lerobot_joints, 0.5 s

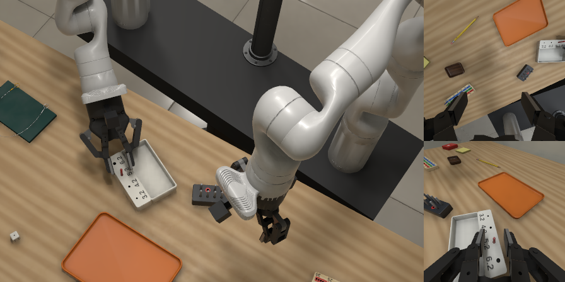R joints 18 35 -4 141 35 -49 0, 445 -35 69, 45 66 -60, 83 -56 1, 33. L joints -20 12 -30 89 5 77 11, 458 286 278, 6 -4 -100, -38 -92 1, 85. Camera 913 451 1405, -41 -24 -88, -59 80 6
{"right_j1.pos": 17.5, "right_j2.pos": 35.4, "right_j3.pos": -3.6, "right_j4.pos": 141.2, "right_j5.pos": 35.3, "right_j6.pos": -49.0, "right_j7.pos": 0.0, "right_grip.pos": 38, "left_j1.pos": -19.6, "left_j2.pos": 11.9, "left_j3.pos": -30.3, "left_j4.pos": 89.2, "left_j5.pos": 4.6, "left_j6.pos": 76.8, "left_j7.pos": 11.4, "left_grip.pos": 100}

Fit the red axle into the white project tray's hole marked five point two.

{"right_j1.pos": 13.0, "right_j2.pos": 24.5, "right_j3.pos": -7.5, "right_j4.pos": 140.7, "right_j5.pos": 42.8, "right_j6.pos": -39.5, "right_j7.pos": -9.4, "right_grip.pos": 100, "left_j1.pos": -19.6, "left_j2.pos": 11.9, "left_j3.pos": -30.3, "left_j4.pos": 89.3, "left_j5.pos": 4.6, "left_j6.pos": 76.8, "left_j7.pos": 11.5, "left_grip.pos": 100}
